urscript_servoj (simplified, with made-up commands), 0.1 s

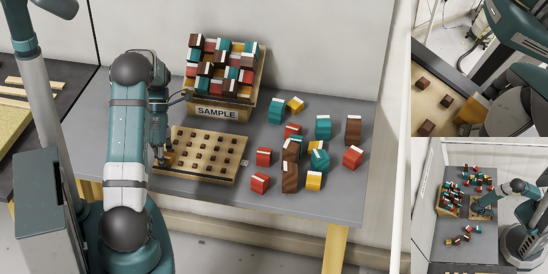R joints -72 43 91 84 -166, 215 393 38, 13 -6 -99, -49 -87 -1, 20, tips 17 23 124, 14 71 125, 6 45 63. Torso joints 591. Base. Camera 52 -913 1270, 16 73 -66, 97 -25 -4
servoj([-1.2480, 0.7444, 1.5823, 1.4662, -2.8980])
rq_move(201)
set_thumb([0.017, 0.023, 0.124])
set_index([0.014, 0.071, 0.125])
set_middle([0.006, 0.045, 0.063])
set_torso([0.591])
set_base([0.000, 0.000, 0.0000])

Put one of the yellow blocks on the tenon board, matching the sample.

servoj([-1.2472, 0.7519, 1.5803, 1.4628, -2.8992])
rq_move(242)
set_thumb([0.019, 0.051, 0.115])
set_index([0.019, 0.043, 0.116])
set_middle([0.006, 0.046, 0.063])
